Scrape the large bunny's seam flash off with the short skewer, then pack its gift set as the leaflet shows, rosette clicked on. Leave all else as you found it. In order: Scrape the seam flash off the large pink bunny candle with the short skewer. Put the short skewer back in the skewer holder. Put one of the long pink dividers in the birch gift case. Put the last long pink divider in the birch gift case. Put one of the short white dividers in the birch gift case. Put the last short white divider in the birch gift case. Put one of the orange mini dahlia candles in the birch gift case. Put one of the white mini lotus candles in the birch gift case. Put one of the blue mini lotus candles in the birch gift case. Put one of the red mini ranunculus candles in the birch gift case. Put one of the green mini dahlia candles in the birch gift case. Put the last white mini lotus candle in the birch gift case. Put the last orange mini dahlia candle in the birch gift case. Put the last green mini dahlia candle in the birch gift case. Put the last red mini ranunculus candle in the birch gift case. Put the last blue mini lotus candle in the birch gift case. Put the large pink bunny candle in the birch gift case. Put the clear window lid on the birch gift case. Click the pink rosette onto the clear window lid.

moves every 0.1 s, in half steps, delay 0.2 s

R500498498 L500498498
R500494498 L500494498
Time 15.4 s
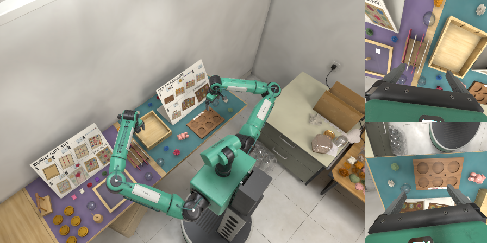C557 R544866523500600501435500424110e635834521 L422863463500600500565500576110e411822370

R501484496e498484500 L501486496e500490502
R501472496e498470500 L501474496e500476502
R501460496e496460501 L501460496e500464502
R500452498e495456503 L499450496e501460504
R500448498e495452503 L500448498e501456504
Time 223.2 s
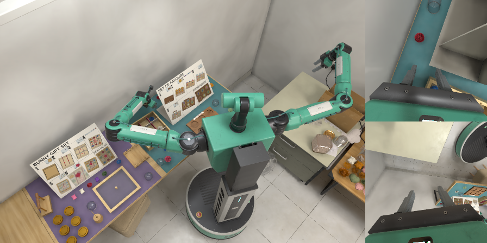C557 R720842577459589518459500409062e719811479 L440890545519589542585507448050e404806439

L499520545508472490500
L499524545508474490500
L501526543508474490500
L500524539506474491500
L498518531507480492500
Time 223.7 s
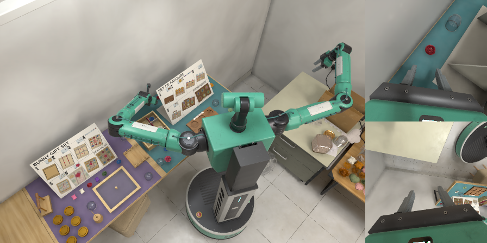C557 R720842577459589518459500409062e719811479 L440896557516584552595501469050e406809448

L499512523505486495500
L498506511504492497500
hold
L500498498
L500500498500500500500
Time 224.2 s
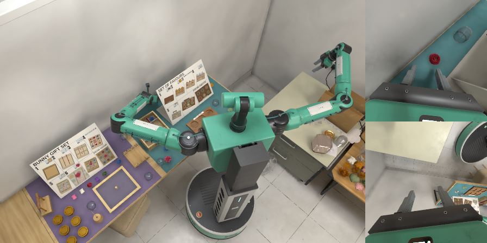C557 R720842577459589518459500409062e719811478 L440899562513582556598498480050e407811452

L500500498
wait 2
L507504505
L517510511e510498527
L523514514
L523514514
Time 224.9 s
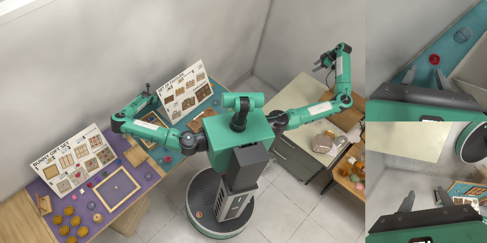C557 R720842577459589519459500409062e719810478 L441900564513582556598498480050e408812454

L521514514
L520514516500498500500
L516514519
L512514520
L506512521
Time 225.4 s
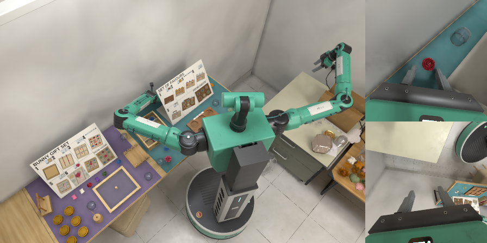C557 R720842577459589518459500409062e719810478 L447904569513582556598498480050e411814462

L504510518
L502506510
L500502500
hold
hold
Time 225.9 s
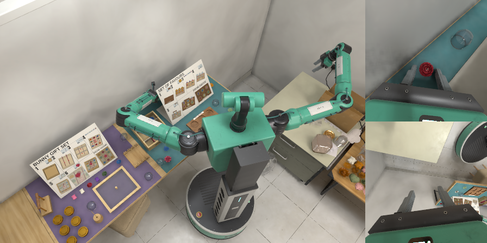C557 R720842577459589518459500409062e719810478 L448906571513582556598498481050e413815464

hold
hold
L500500502
L501500506500500500460
L501498504500500500460
L500498500500500500460
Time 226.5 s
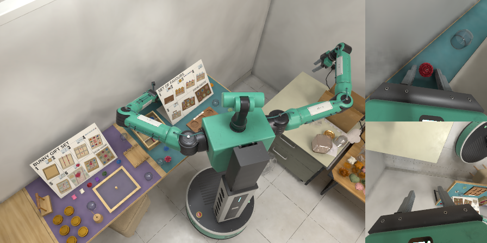C557 R720842577459589518459500409062e719810478 L448906572513582556598498481047e413815465

L500498498500500500490
L500498498500500500490
L500498498500500500490
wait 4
L497494486
L493486477
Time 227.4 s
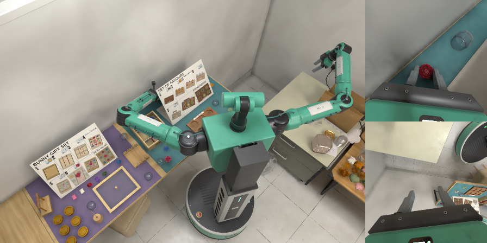C557 R720842577459589518459500409062e719810478 L449906572513582556598498480037e413815465

L483480467
L474474463
L463470459
L456466456
L458458445498494500500
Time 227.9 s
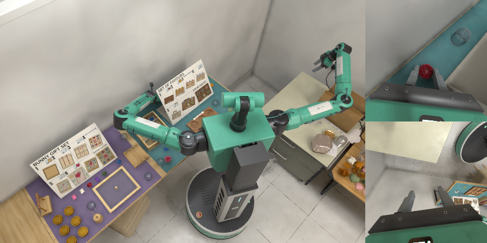C557 R720842577459589518459500409062e719810478 L443901564512582556598498481037e409812456

Re499500506 L462454434498488500500e477478429
L466458425498482500500
L472468422496476499500
L474480424494466499500
L477492427494458499500
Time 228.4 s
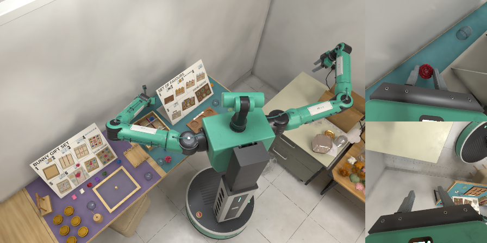C557 R720842577459589519459500409062e719810478 L433890545504583555600498496037e403809435

L479498429494456499500
L479502427494456499500
L478502425492454500500
L480500424492454500500
L481500428494458499500
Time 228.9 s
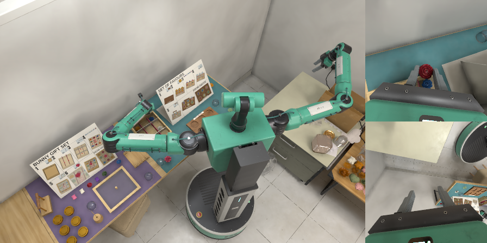C557 R720842577459589518459500409062e719810479 L428890528485586548594498533037e402811420

L482502432494460499500
L485502446494468499500
L490500463496480499500
L496500480498490500500
L499500494500496500500
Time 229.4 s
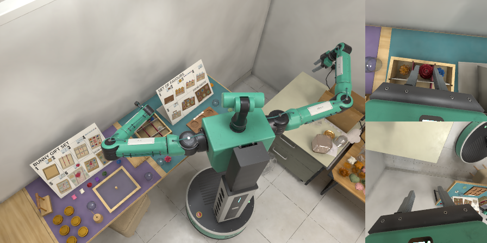C557 R720842577459589518459500409062e719810479 L424890512472589536579500562037e402812412

hold
hold
L500498498
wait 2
L498512498
L498526500500502500500
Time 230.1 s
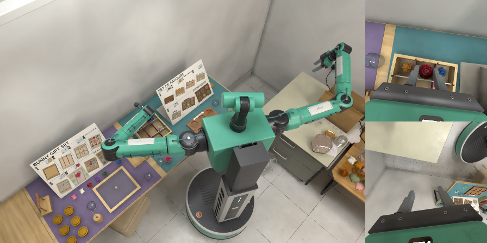C557 R720842577459589518459500409062e719810479 L424890512472589536578500562037e402812412

L498534500e498500519
L500534498e498498519
L500534498e499500516
L499534496e499504516
L499530496
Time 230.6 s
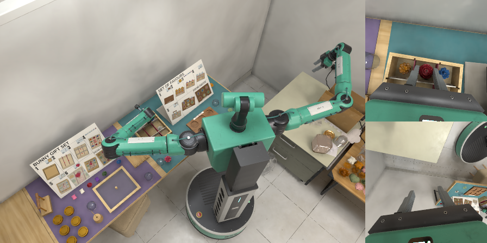C557 R720842577459589518459500409062e719810479 L424899512472589536579500562037e402812416

L500524498
L500514498
hold
L499500496
hold
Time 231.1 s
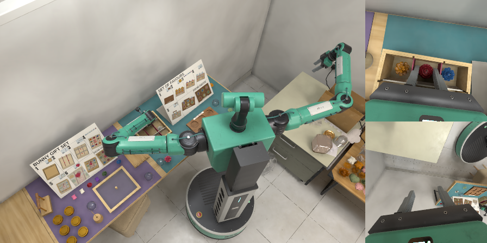C557 R720842577459589518459500409062e719810479 L424904512472589536579500562037e402813418

L500500498500500500510
L500498498500500500503
hold
hold
L498500498
hold
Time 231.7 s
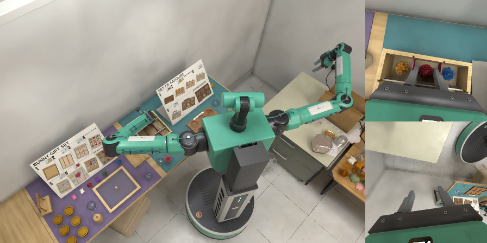C557 R720842577459589518459500409062e719810479 L424904512472589536579500562040e402813418

hold
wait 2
L500484498
L500464500
L500440500
L503426493
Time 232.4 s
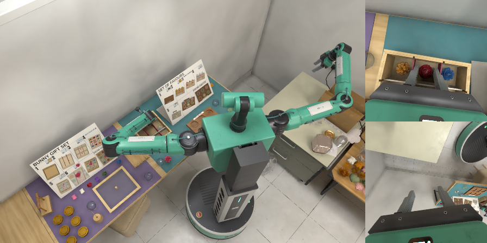C557 R720842577459589518459500409062e719810479 L424899512472589536579500562040e402813416

L515426466497498496500
L537438441495494495512
L575460456492492493500
L610482487492492493500e495484575
L627496510491494494500e499478625
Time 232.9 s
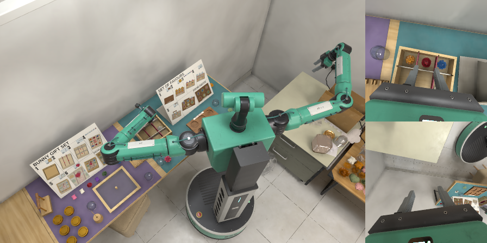C557 R720841577459589519459500409062e719810479 L433884504474591533577499564052e402812408

L630500516491494494500e508480645
L630500516492494493500e519486649
L630500514494494493500e529484651
L630500514492492491500e547488656
L628500516492492491500e558496649
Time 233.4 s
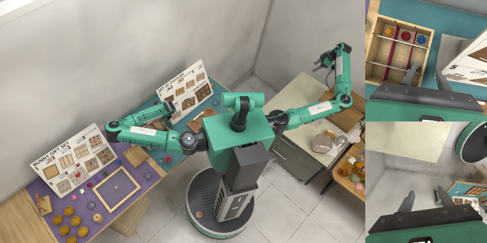C557 R720842577459589518459500409062e719810479 L470884509477594524572499569052e405807444

L628502518492494493500e571502645
L628498518494494493500e581508634
L628498518494494491500e589506623
L626500519494494491500
L627500521494494491500
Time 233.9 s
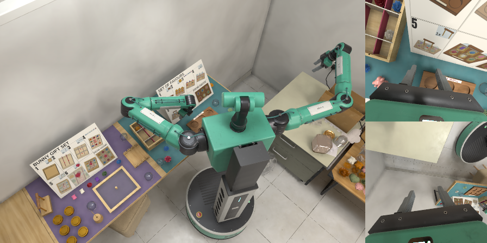C557 R720842577459589518459500409062e719810478 L505884514482597516567500574052e424807482

L627500521494494491500e604520589
L627500523494494491500e606518580
L628498525494494491500e608518569
L626498525494494491500e608518559
L625500523494494491500e611520551
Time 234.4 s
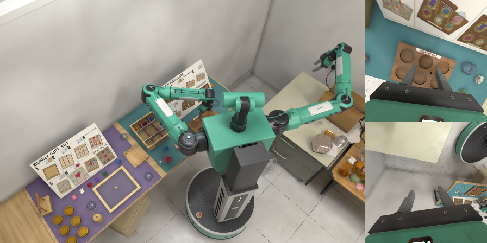C557 R720842578459589519459500409062e719810478 L536884521488599510563500578052e452811506

L625500523496494491500
L626500527496494491500
L618512535494494491500
L603526542494494491500e595532517
L571540547496494493500
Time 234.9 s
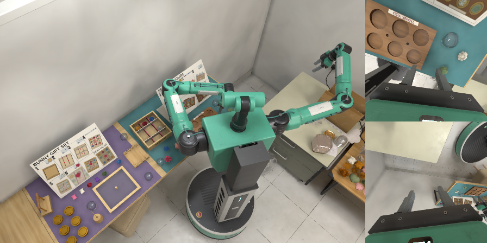C557 R721842577459589518459500409062e719810478 L573886529495600502558501582052e481818516

L539546549498494492500
L514542540
L502530528501498496500
L499516513
hold
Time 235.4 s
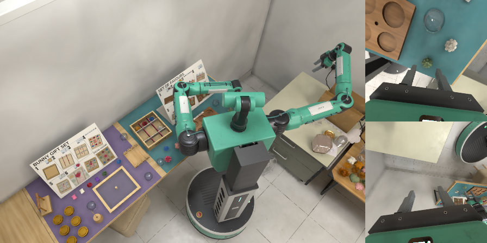C557 R720842577459589518459500409062e719810478 L581896539500600500555501584052e492826517

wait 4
L498498498
hold
L496498499
hold
hold
